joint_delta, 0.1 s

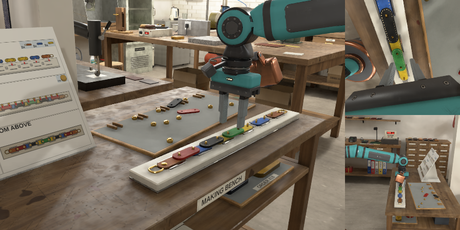R joints 7 5 97 0 78 101, 697 -84 56, 0 0 -100, 95 -32 0, 40. Camera 512 704 333, 38 -87 -32, -91 -41 2

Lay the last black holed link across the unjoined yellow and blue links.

R517541438488523462500
